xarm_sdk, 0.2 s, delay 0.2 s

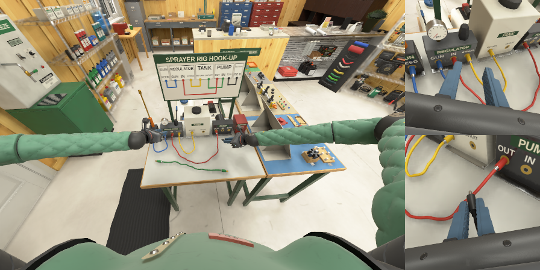R 744 -181 95, 46 66 -59, 82 -57 0, 13. L 712 230 231, 76 -35 -54, -42 -91 0, 34. Base. Head -1 48. Camera 143 -1 835, 66 -2 -75, -2 -100 0
right.set_servo_cartesian([743.9, -181.4, 94.6, -179.6, -53.6, 54.9])
right.set_gripper_position(98)
left.set_servo_cartesian([711.6, 230.1, 230.8, 179.8, -57.2, -24.7])
left.set_gripper_position(259)
base.move(0.0, 0.0, 0.0)
head.move(-1.3, 47.9)

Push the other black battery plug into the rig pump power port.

right.set_servo_cartesian([762.5, -199.8, 91.1, -179.9, -53.7, 37.5])
right.set_gripper_position(4)
left.set_servo_cartesian([711.6, 230.2, 230.8, 179.8, -57.2, -24.7])
